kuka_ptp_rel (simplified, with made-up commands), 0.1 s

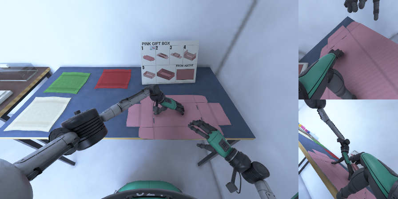R joints -35 16 16 113 120 -49 -104, 339 -217 66, 59 49 -64, 49 42 77, 96, tips 15 -12 123, 21 106 124, 4 106 125, -13 107 122, -28 104 102. L joints 57 -2 -66 43 80 -56 -61, 505 -119 -3, 0 -1 -100, -1 100 -1, 96, tips 15 37 106, 21 -130 107, 4 -131 107, -13 -131 104, -31 -125 83. Torso joints 301. Base. Head 0 44. Camera 111 0 575, 67 0 -74, 0 -100 0

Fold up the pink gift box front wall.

R: PTP_REL {A1 -0.61, A2 0.26, A3 -1.16, A4 0.60, A5 0.36, A6 1.24, A7 -0.77}
L: PTP_REL {A1 -0.20, A2 0.53, A3 -0.01, A4 0.66, A5 -0.04, A6 -0.05, A7 0.11}
